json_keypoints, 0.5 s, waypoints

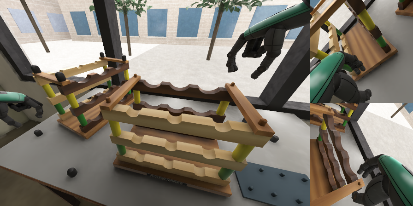R 496 -247 1112, 1 -1 -100, 90 43 0, 41, tips 14 19 125, 24 75 125, 6 74 125, -10 40 66, -21 39 60. L 525 473 917, 1 -1 -100, -86 51 -1, 44, tips 15 -17 124, 24 -76 125, 6 -76 125, -10 -40 66, -21 -39 60. Base. Head -1 20. Camera 207 -2 1203, 83 -2 -56, -2 -100 0
{"right": {"points": [495.1, -246.1, 1231.7, 468.6, -260.1, 1111.6, 523.5, -233.7, 1111.8], "thumb": [14.5, 18.8, 124.6], "index": [23.9, 75.0, 125.2], "middle": [5.8, 74.5, 125.1], "ring": [-9.8, 40.1, 66.0], "little": [-21.3, 38.8, 59.6]}, "left": {"points": [524.1, 473.3, 1036.6, 497.7, 488.9, 916.3, 552.4, 456.1, 917.0], "thumb": [14.6, -17.1, 124.5], "index": [23.7, -75.8, 125.2], "middle": [6.3, -76.0, 125.2], "ring": [-9.6, -40.0, 65.7], "little": [-21.3, -39.1, 59.6]}, "base": [0.0, 0.0, 0.000], "head": [-0.019, 0.343]}

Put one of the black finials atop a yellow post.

{"right": {"points": [495.4, -246.0, 1231.4, 468.9, -260.0, 1111.3, 523.8, -233.6, 1111.6], "thumb": [14.6, 18.2, 124.2], "middle": [5.8, 74.8, 124.8], "ring": [-9.9, 40.4, 65.7], "little": [-20.7, 38.9, 59.1]}, "left": {"points": [578.8, 564.7, 953.7, 547.5, 570.9, 833.8, 609.9, 557.6, 833.7], "thumb": [14.5, -16.3, 124.5], "index": [23.6, -76.3, 125.2], "middle": [6.3, -75.3, 125.2], "ring": [-9.7, -40.6, 65.2], "little": [-20.7, -38.8, 59.7]}}
